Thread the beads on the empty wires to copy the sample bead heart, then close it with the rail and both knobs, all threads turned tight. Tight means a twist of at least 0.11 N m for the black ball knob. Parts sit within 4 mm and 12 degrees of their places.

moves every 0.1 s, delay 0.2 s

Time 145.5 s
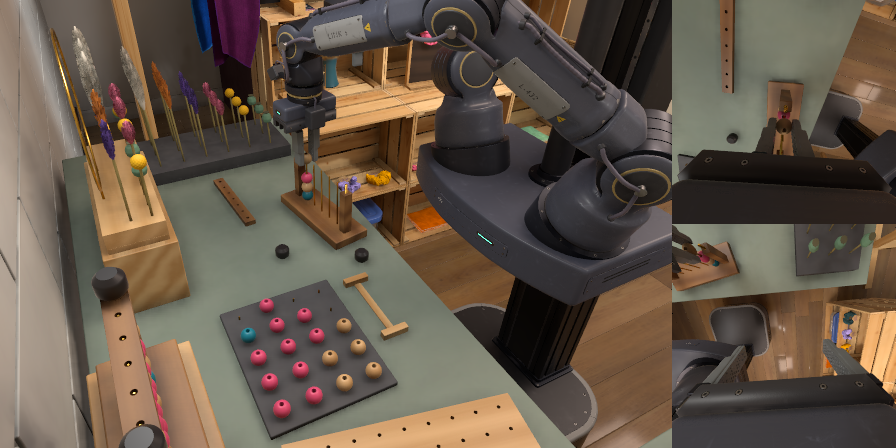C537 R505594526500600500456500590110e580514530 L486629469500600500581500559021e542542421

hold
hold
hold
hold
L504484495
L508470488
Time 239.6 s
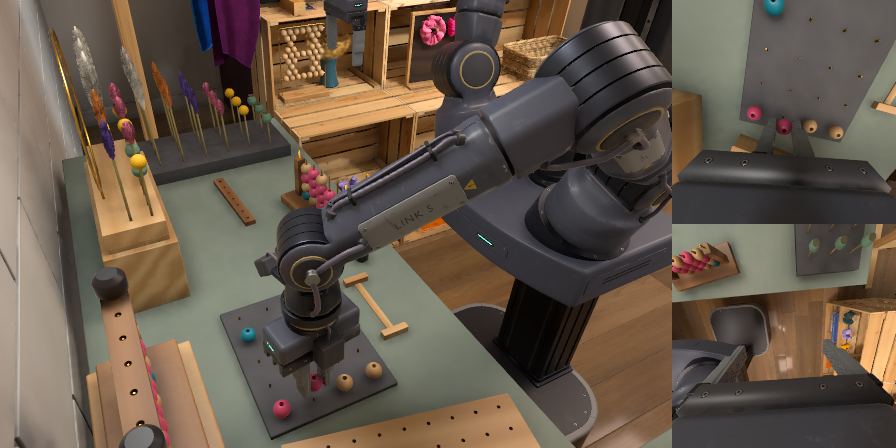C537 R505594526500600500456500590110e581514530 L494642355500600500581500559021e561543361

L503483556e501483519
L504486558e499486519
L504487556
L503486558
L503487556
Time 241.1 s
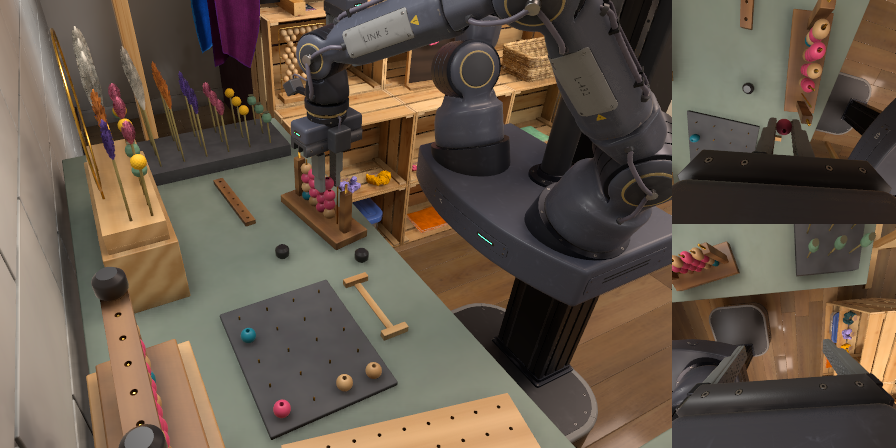C537 R505595526500600500456500590110e580514530 L497621443500600500581500559021e554529400

L502500520
L502499507
hold
L501499499
hold
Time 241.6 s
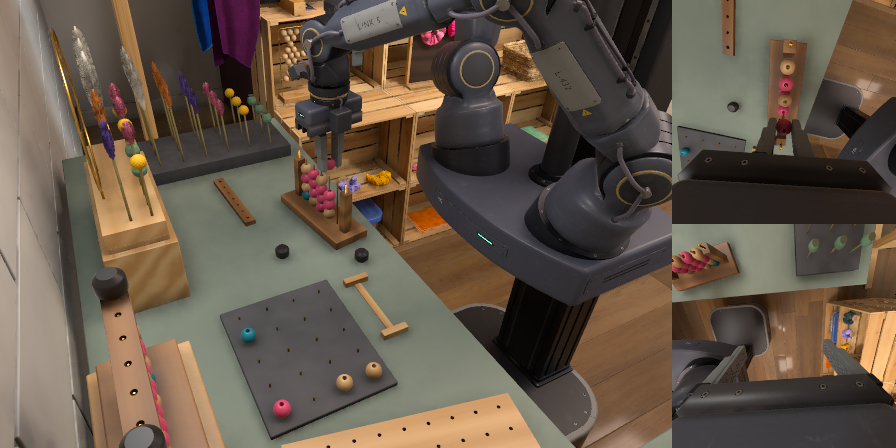C537 R505594526500600500456500590110e580514530 L498621453500600500581500559021e552530407

hold
hold
L501499498
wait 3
L502505500
L502511500
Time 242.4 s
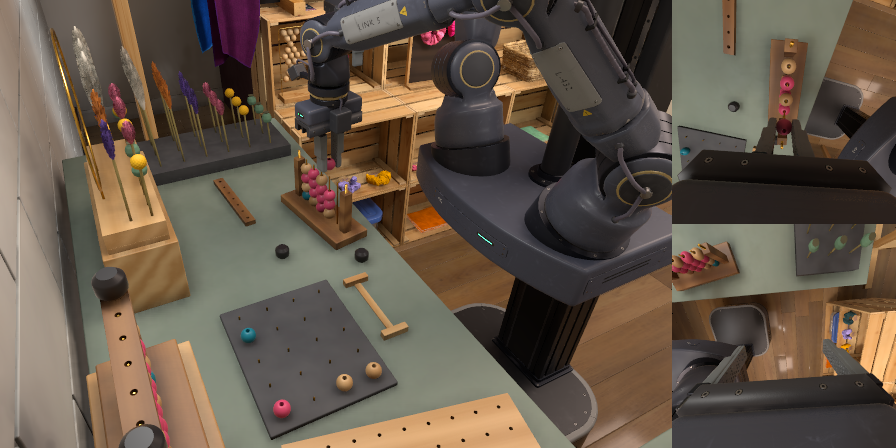C537 R505594526500600500456500590110e580514530 L497621453500600500581500559021e552530406

L502516500
L501518499
L501520499
L501518499500499501513
L501511500
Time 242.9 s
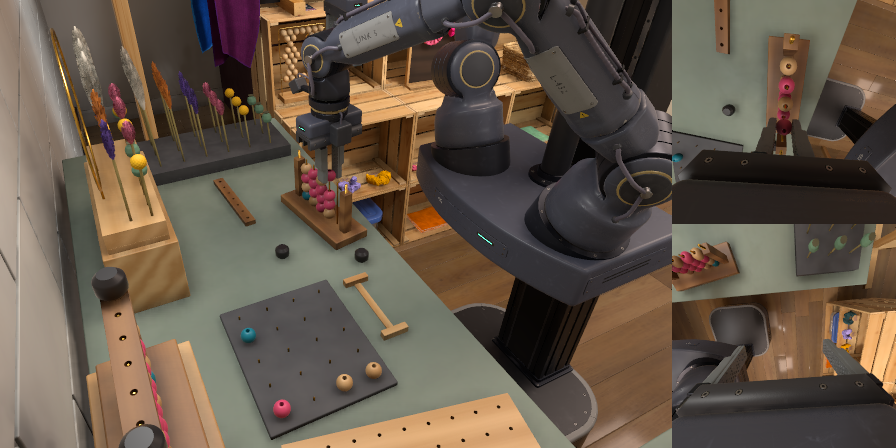C537 R505594526500600500456500590110e580514530 L498629453500600500581500559021e549533408

hold
hold
hold
hold
hold
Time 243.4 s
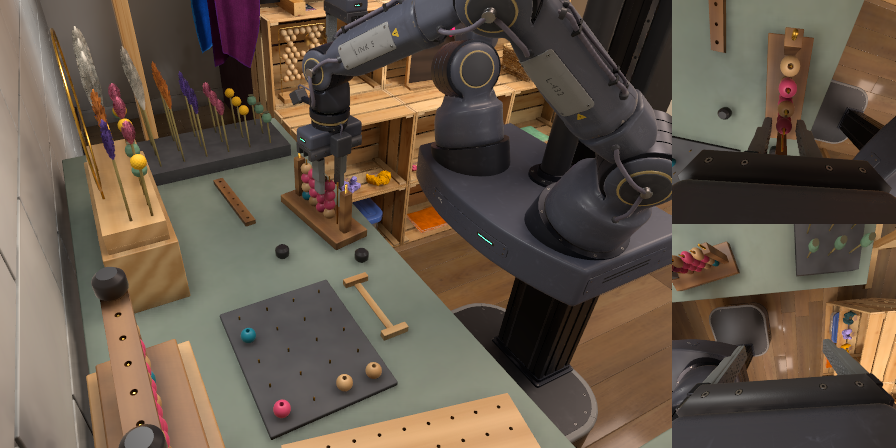C537 R505594526500600500456500590110e580514530 L498632453500600500581500559034e548533408

hold
L503486497
L504473492
L499469479
L492477466
L485491456
L481504451
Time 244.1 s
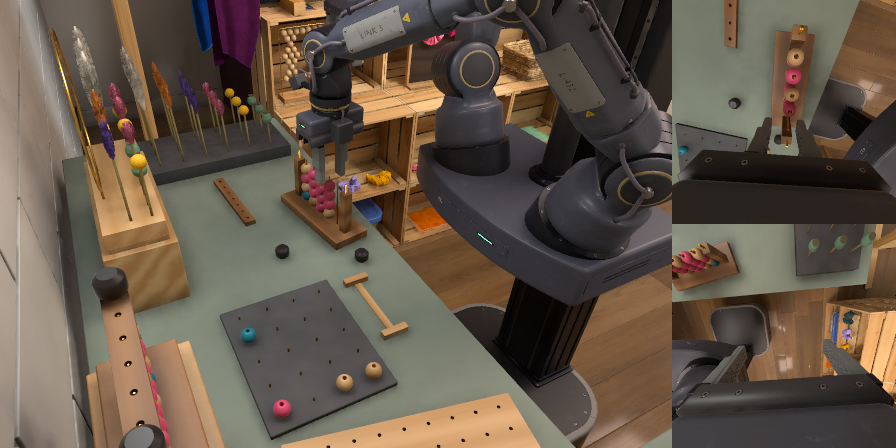C537 R505594526500600500456500590110e580514530 L497622445500600500581500559034e553529402

L480513450
L480516451
L481517452
L481517453
L481518453
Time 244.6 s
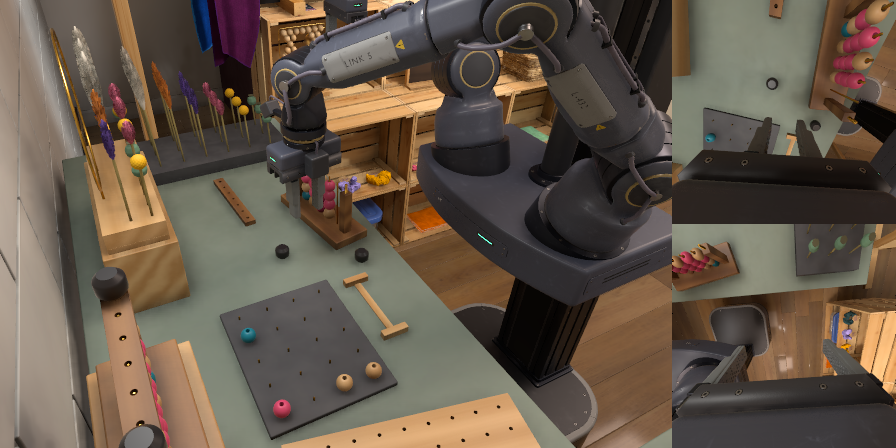C537 R505594526500600500456500590110e580514530 L486628420500600500581500559034e550535390

L481518452
L481518452
L480517452
L481517454
L482517454
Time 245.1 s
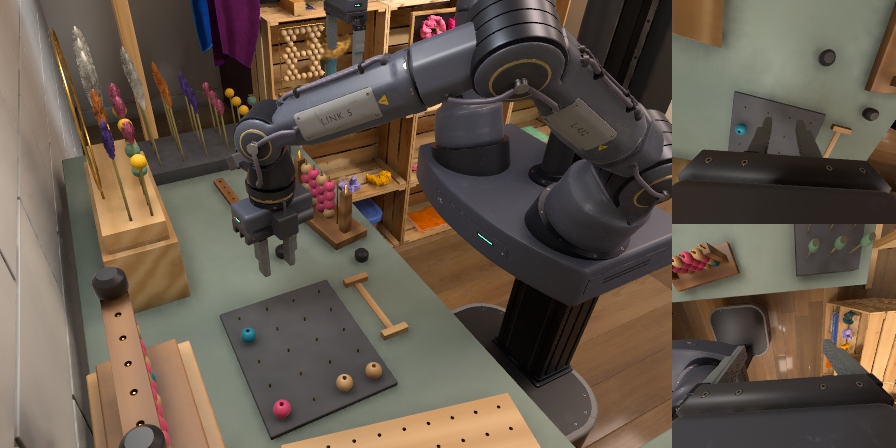C537 R505594526500600500456500590110e580514530 L475637395500600500581500559034e545545381

L484515460
L488510470
L494505484
hold
hold
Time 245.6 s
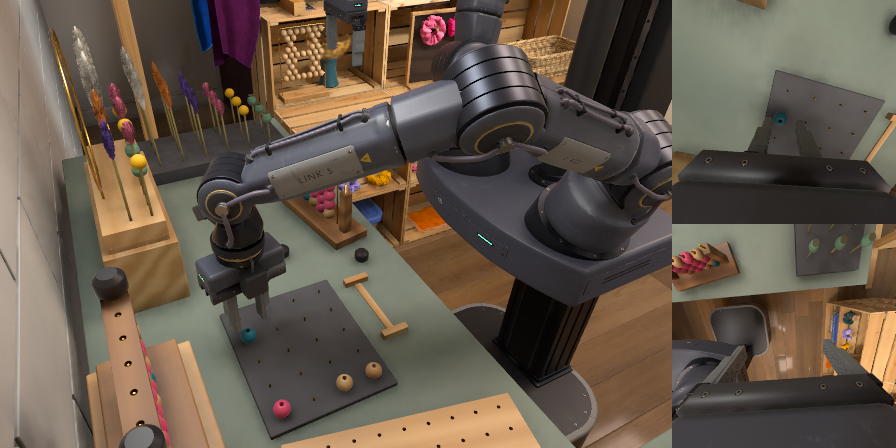C537 R505594526500600500456500590110e581514530 L468644378500600500581500559034e541556375

hold
hold
hold
L500499501
hold
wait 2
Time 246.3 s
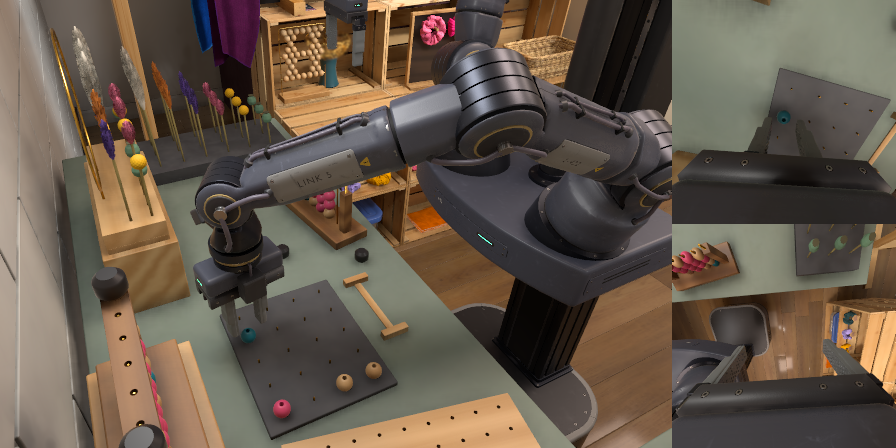C537 R505594526500600500456500590110e581514530 L468644378500600500581500559034e541556375

L501506500
L501514500
L501518499
L501516499
L501509500500501500500
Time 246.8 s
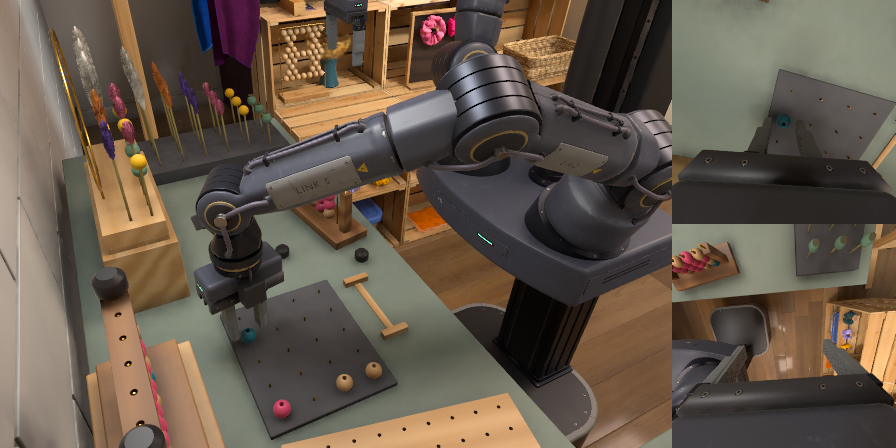C537 R505594526500600500456500590110e581514530 L468649378500600500581500559034e540559375

hold
L501500500500500500500
L501499499500500500485
hold
L501499500
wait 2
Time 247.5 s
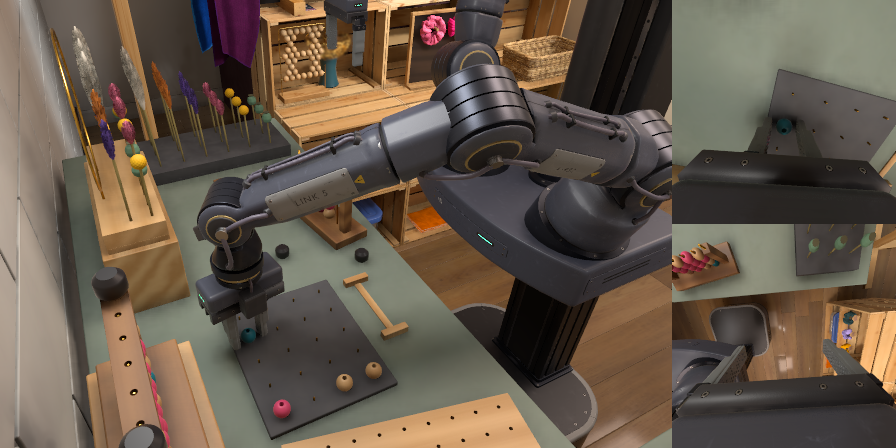C537 R505594526500600500456500590110e581514530 L468651378500600500581500558027e539560375

hold
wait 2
L501483500500500500493
L503467503
L510460518e513473503
L518467535
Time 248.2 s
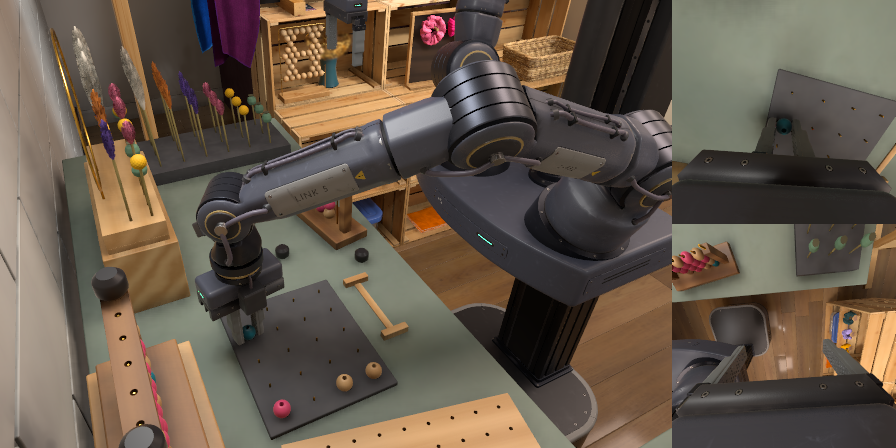C537 R505594526500600500456500590110e581514530 L468645378500600500581500559022e541556376

L523474546
L525479550
L526483551
L526483551
L526483552
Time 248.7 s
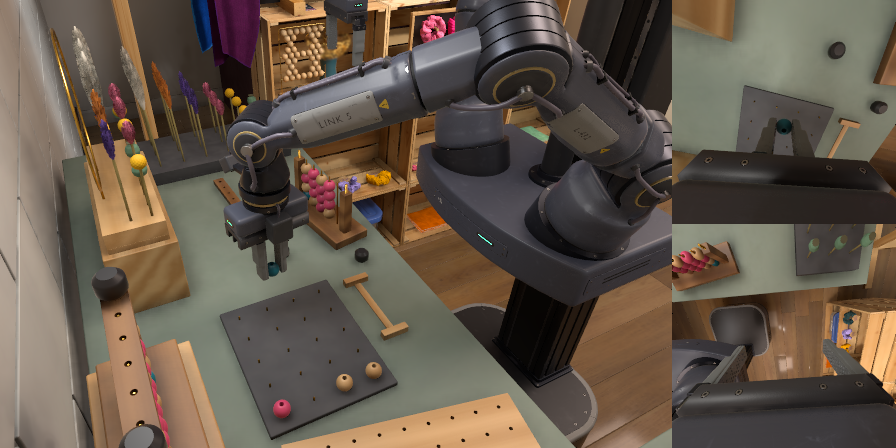C537 R505594526500600500456500590110e580514530 L479632401500600500581500559021e548541382

L526482553
L526483551
L526484552
L526486550
L525489550
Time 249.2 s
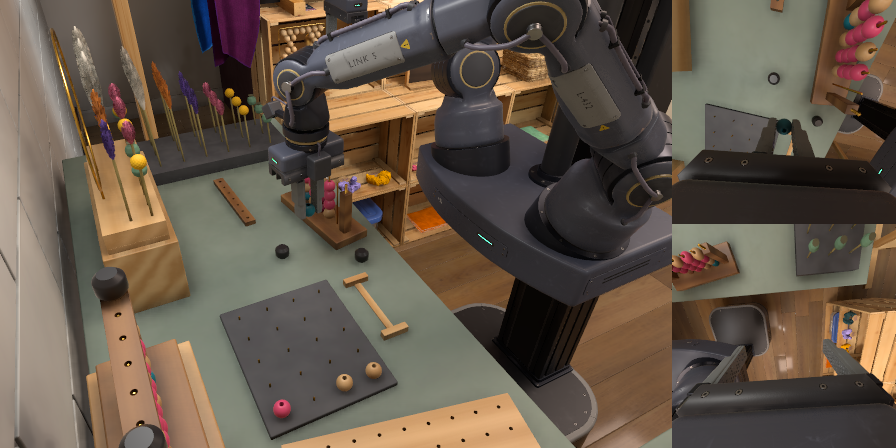C537 R505594526500600500456500590110e580514530 L492624428500600500581500558021e553531393

L522494543
L518498535
L511499518
L505499507
hold
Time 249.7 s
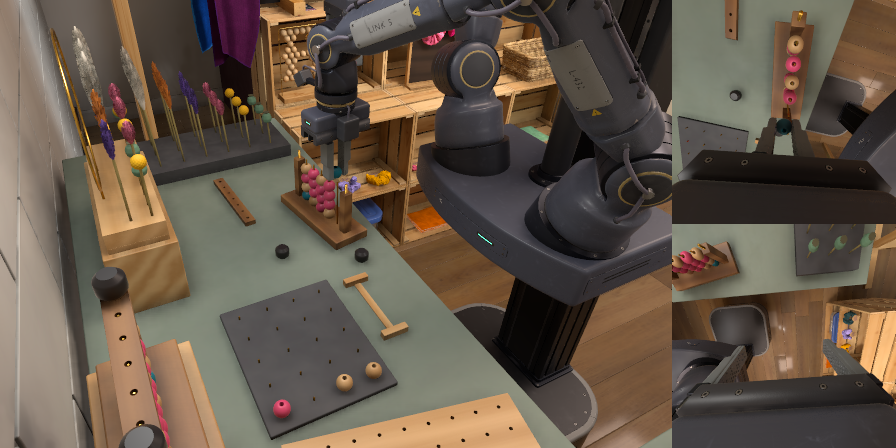C537 R505595526500600500456500590110e580514530 L501621448500600500581500558021e555527403

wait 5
L502499499
hold
hold
L501500499
L501503499
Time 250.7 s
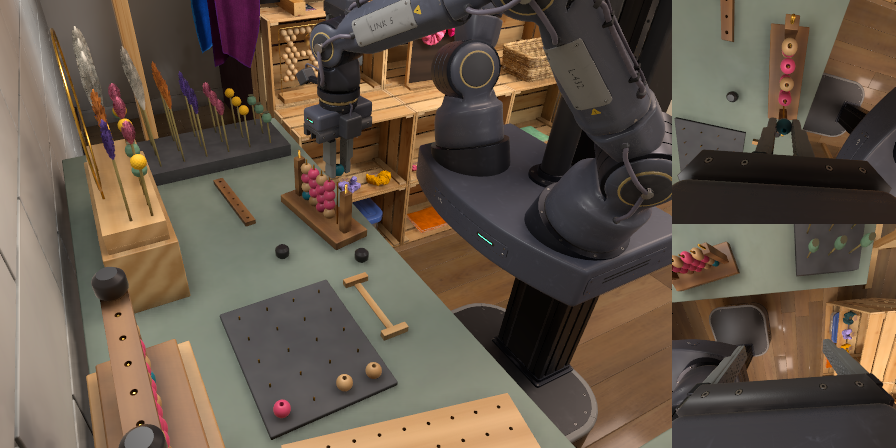C537 R505595526500600500456500590110e580514530 L502621448500600500581500558021e555527403

L501509499
L502515499
L502520499
L501526499
L501535499
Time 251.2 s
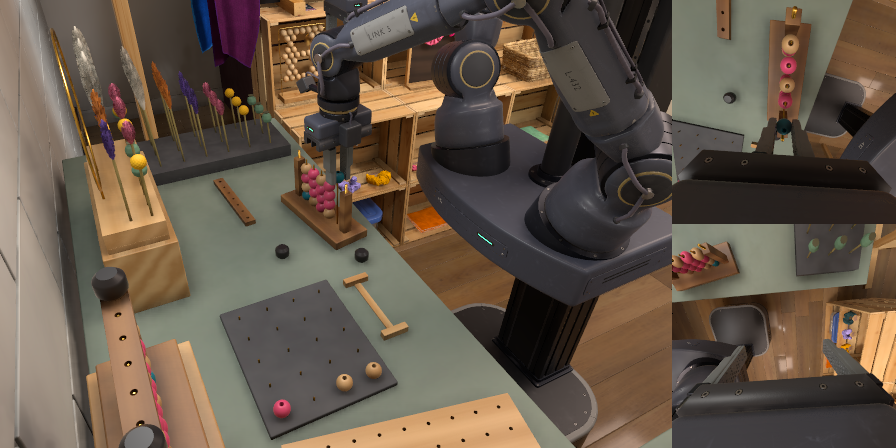C537 R505594526500600500456500590110e580514530 L502627448500600500581500558021e553529403

L501536500
L501532500
L501521500500500501513
hold
hold
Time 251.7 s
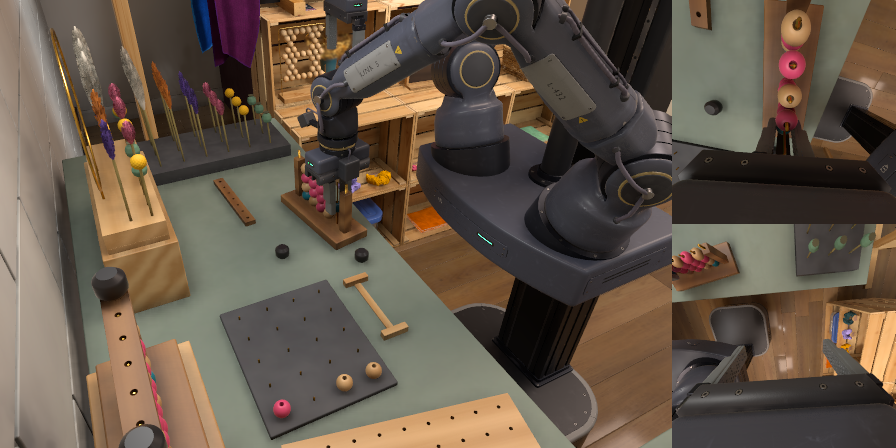C537 R505595526500600500456500590110e580514530 L501643448500600500581500559021e547535406

L501499499
hold
hold
hold
hold
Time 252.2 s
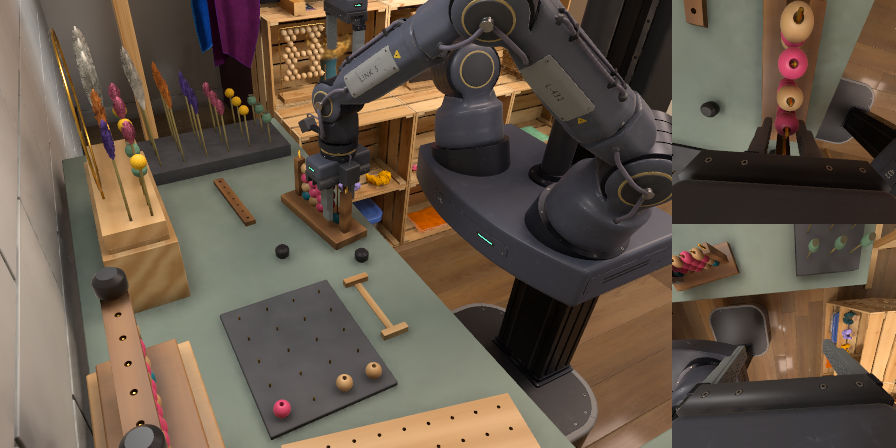C537 R505595526500600500456500590110e580514530 L501643448500600500581500559034e546535406

hold
L503485497
L505469494
L507455491
L509452488
L509460476e524482476
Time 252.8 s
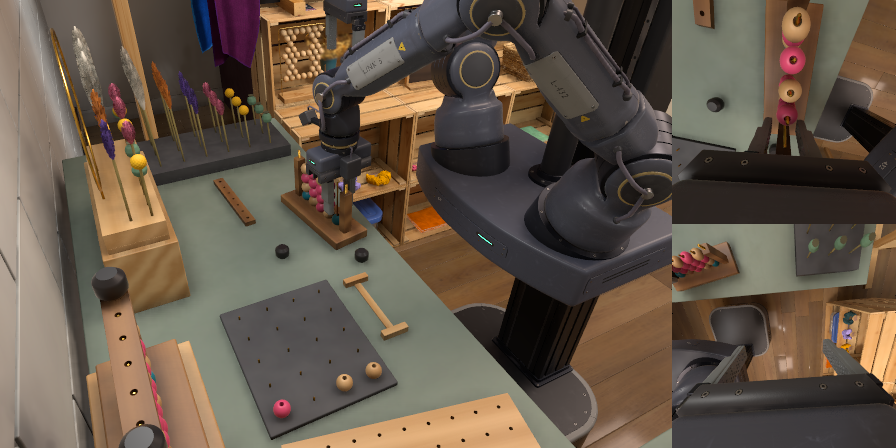C537 R505594526500600500456500590110e580514530 L503635446500600500581500559034e552530403

L509476462
L508494450
L507507447
L507515446
L507517447
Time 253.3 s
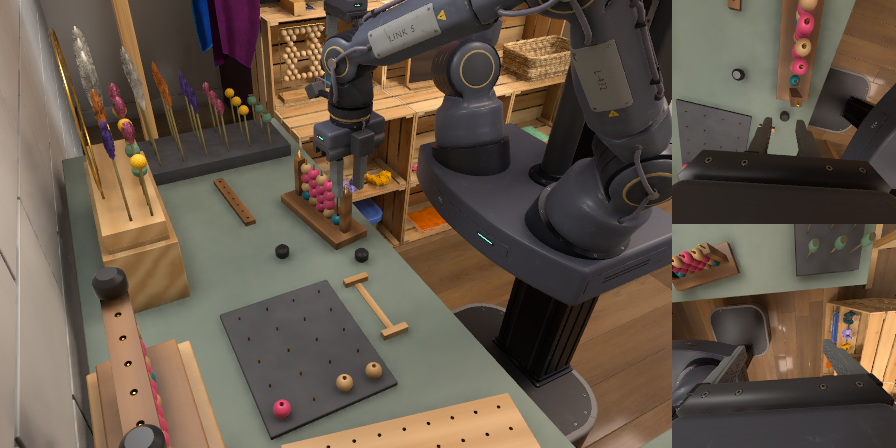C537 R505594526500600500456500590110e580514530 L506622429500600500581500559034e563524389

L507517446
L507517446
L507516446
L507516447
L508516446
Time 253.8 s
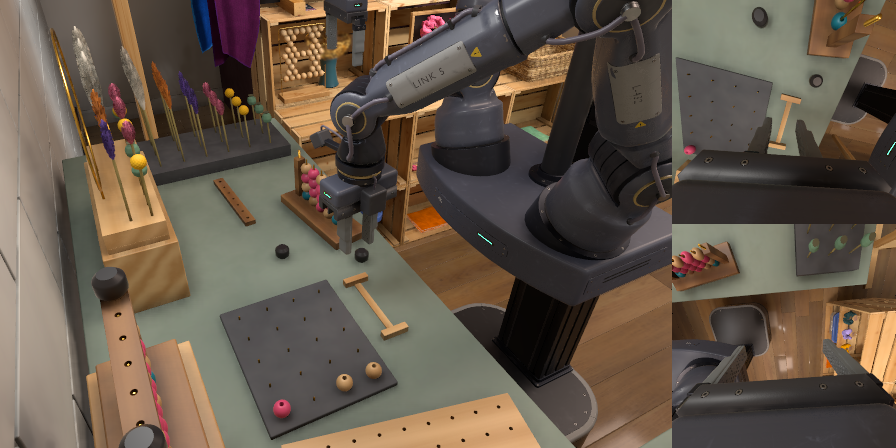C537 R505594526500600500456500590110e580514530 L510631401500600500581500558034e568526376

L507516448
L507516447
L507516449
L506514457
L504510467
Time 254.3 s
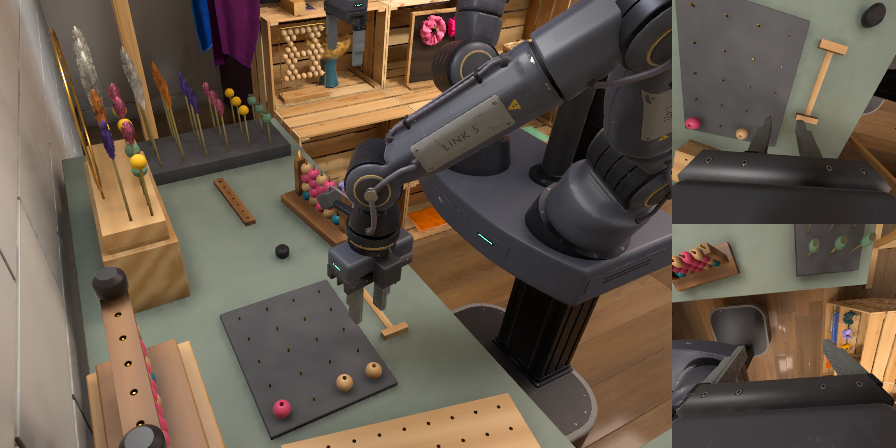C537 R505594526500600500456500590110e580514530 L513640374500600500581500559034e572530365

L503505481
hold
hold
hold
hold
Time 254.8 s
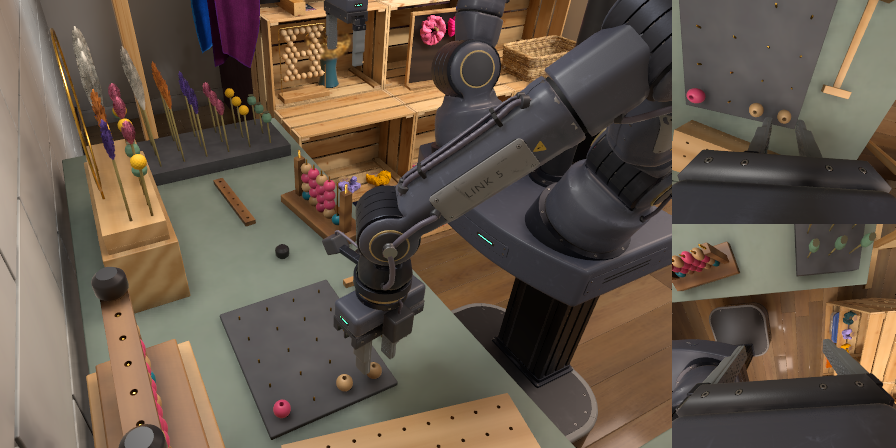C537 R505594526500600500456500590110e580514530 L514644362500600500581500559034e573533361

hold
L500499501
hold
L500500501
hold
hold
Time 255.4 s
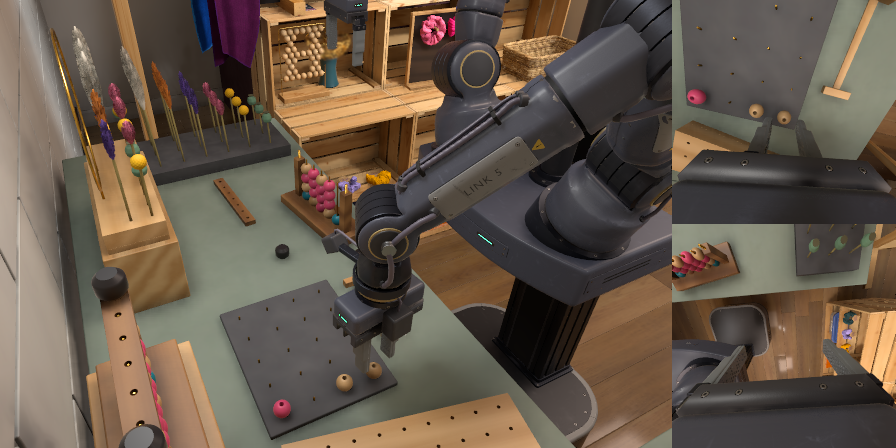C537 R505594526500600500456500590110e580514530 L514644362500600500581500559034e572533361

L501506500
L501514500
L501518500
L501516500
L501509501
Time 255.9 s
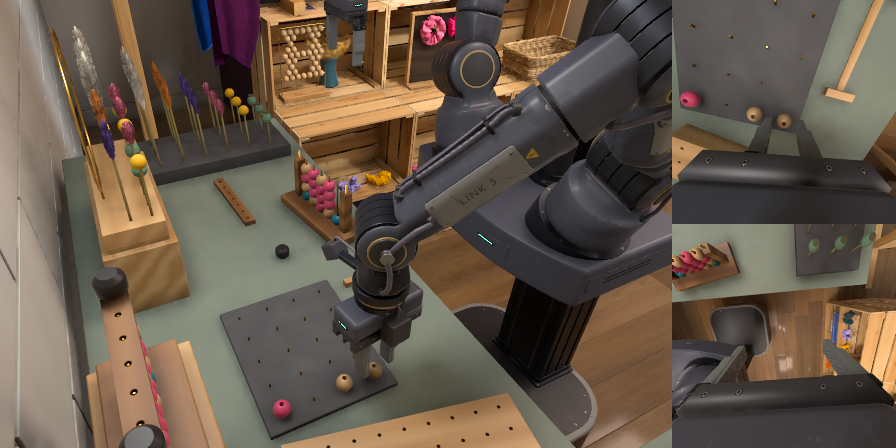C537 R505594526500600500456500590110e580514530 L514649362500600500581500559034e570535360

hold
hold
L501500500500500500485
hold
hold
hold
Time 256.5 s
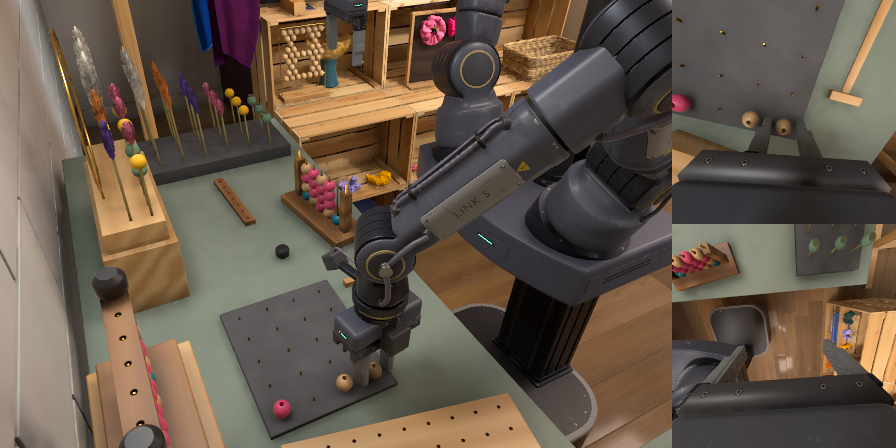C537 R505594526500600500456500590110e580514530 L514651362500600500581500559034e569536360

L500499500
hold
hold
hold
L501484500500500500493
L501469504
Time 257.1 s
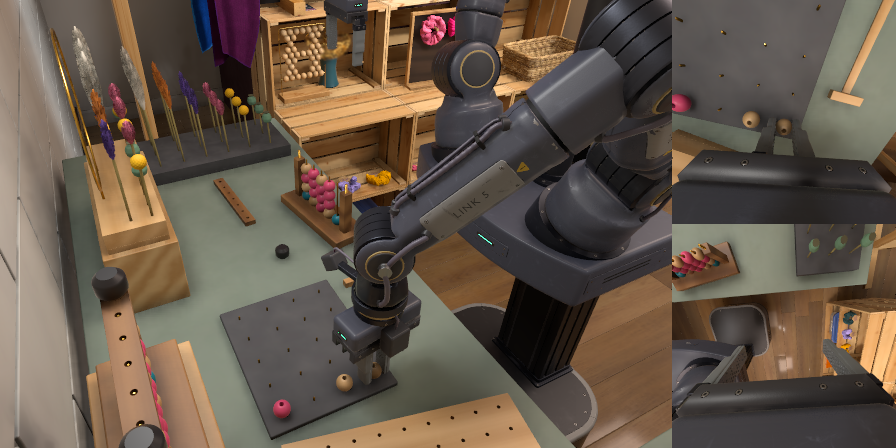C537 R505594526500600500456500590110e580514530 L514651362500600500581500559022e569536360

L498462519
L496467536
L494474548
L493480554
L493484555
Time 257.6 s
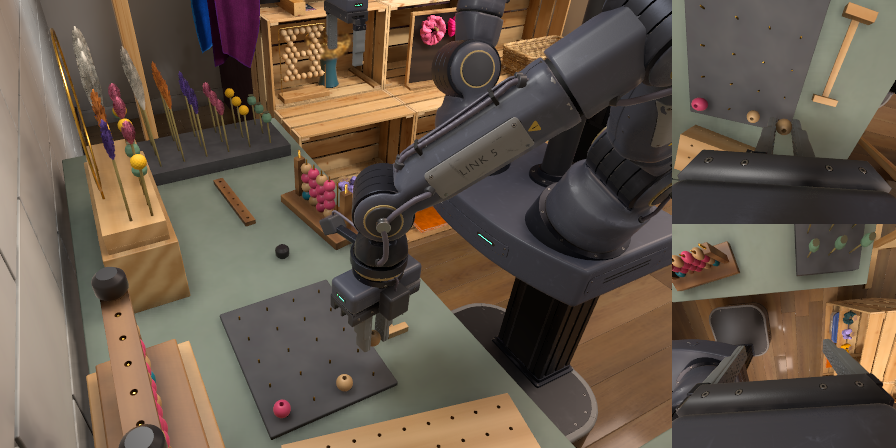C537 R505594526500600500456500590110e580514530 L513637372500600500581500559022e573528367

L493485556501500500504
L493485555
L493485555
L493484555
L493485555
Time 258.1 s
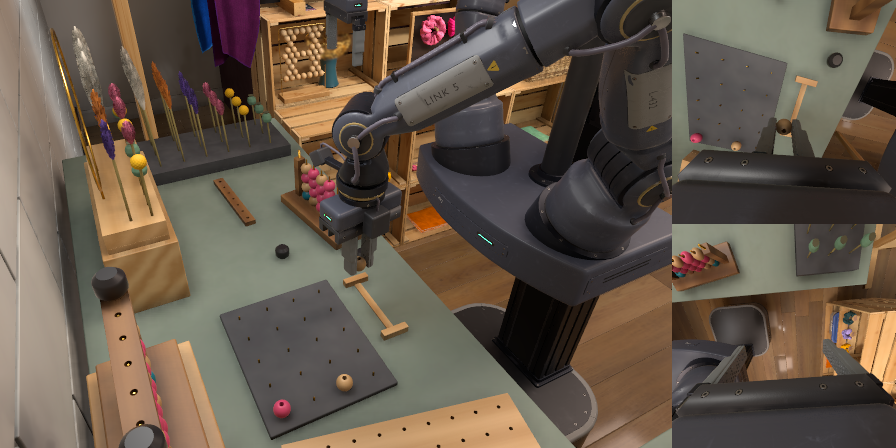C537 R505594526500600500456500590110e580514530 L508629401500600500581500559021e568525379

L493485556
L493487555
L493489555
L493493555
L495497546
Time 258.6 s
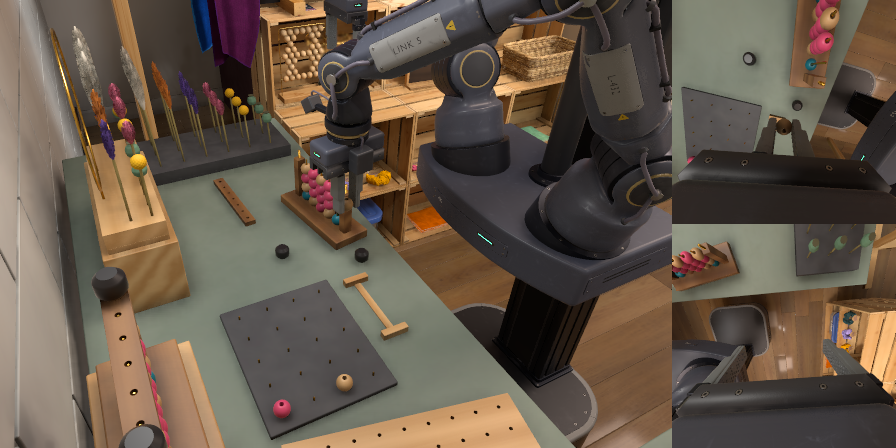C537 R505594526500600500456500590110e580514530 L504622429500600500581500559021e560525393

L496500536
L498500520
L500500507
hold
hold
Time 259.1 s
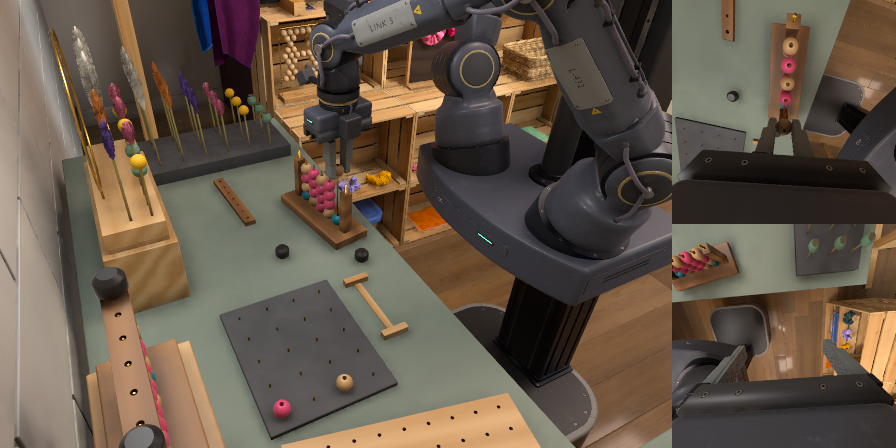C537 R505595526500600500456500590110e580514530 L501621448500600500581500559021e555527403

hold
hold
hold
L502499498
hold
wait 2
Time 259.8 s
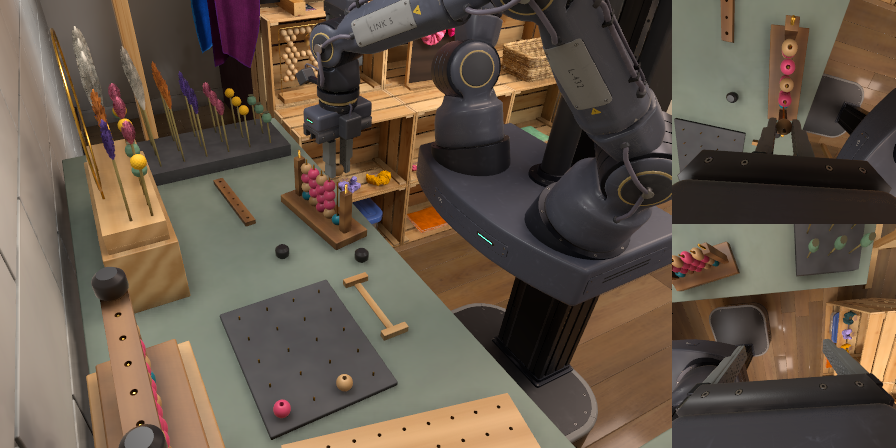C537 R505595526500600500456500590110e580514530 L501621448500600500581500559021e555527402

L501506499
L501512500
L501518500
L501521500
L502530499e487512502
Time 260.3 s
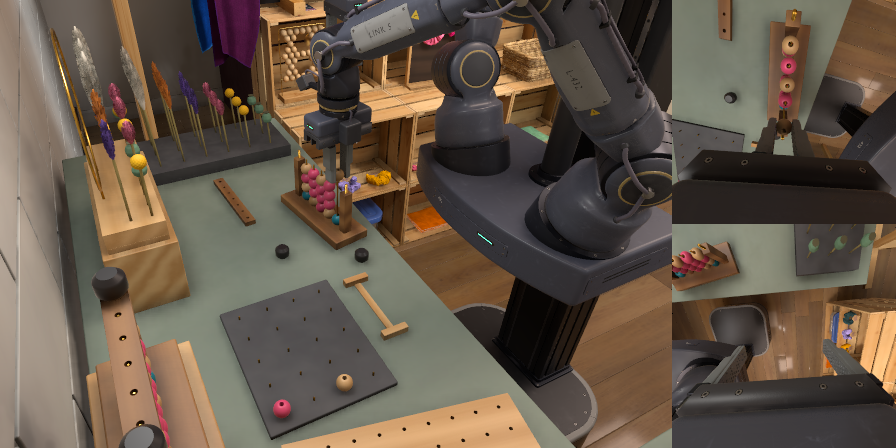C537 R505595526500600500456500590110e580514530 L501625448500600500581500559021e554528403

L501536499e485515503
L502535500e485515504
L501527500500500501513
L501513499
L501504499
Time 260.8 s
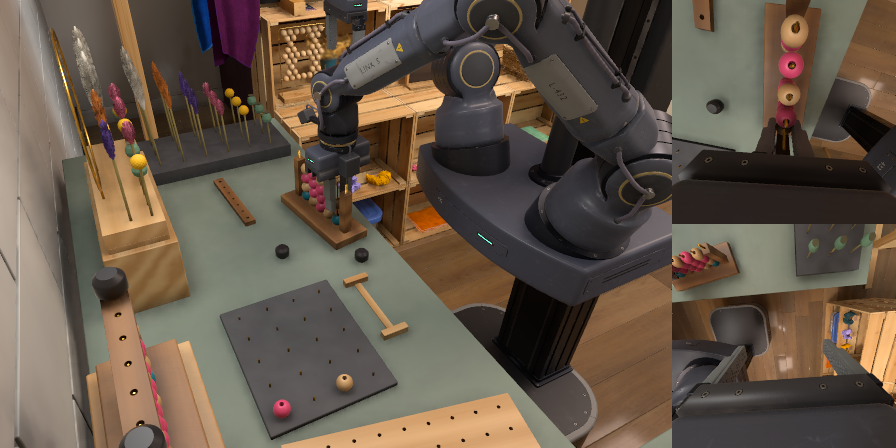C537 R505594526500600500456500590110e580514530 L501641448500600500581500559021e547535405

L502499500500500500500
hold
hold
hold
hold
L503484497
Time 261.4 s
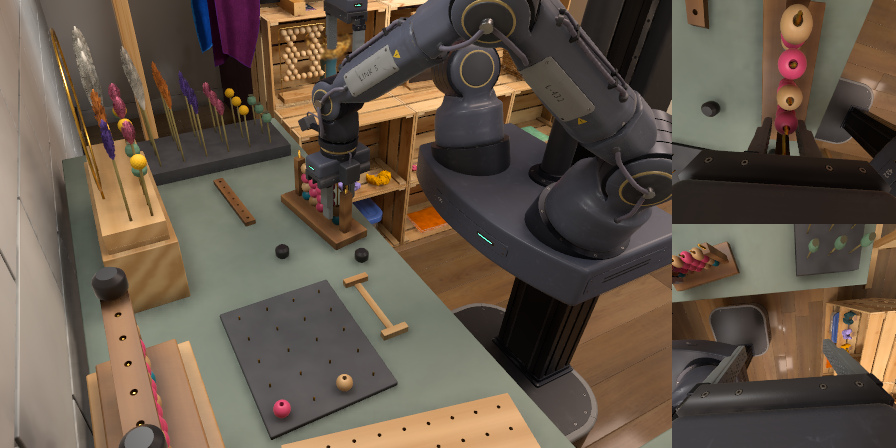C537 R505595526500600500456500590110e580514530 L502643448500600500581500559034e546535405

L504468494
L506453491
L506451487
L501460472
L494479456
